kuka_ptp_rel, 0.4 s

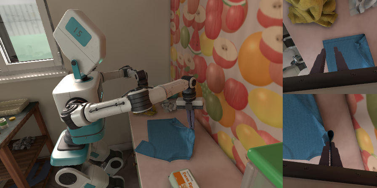R joints 107 20 -112 58 -75 83 -25, 622 -199 136, 10 -7 -99, 85 -50 12, 4. L joints 85 30 -77 111 82 -98 -20, 434 87 107, 14 -2 -99, 98 -15 14, 28. Torso joints 220. Base. Camera 279 -899 701, 10 90 -43, 99 -15 -8

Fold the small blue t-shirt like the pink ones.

R: PTP_REL {A1 8.42, A2 6.30, A3 -7.49, A4 29.24, A5 -12.21, A6 -9.14, A7 22.40}
R: GRIP(5.4)
L: PTP_REL {A1 0.06, A2 -0.06, A3 0.02, A4 0.02, A5 0.04, A6 -0.07, A7 0.07}
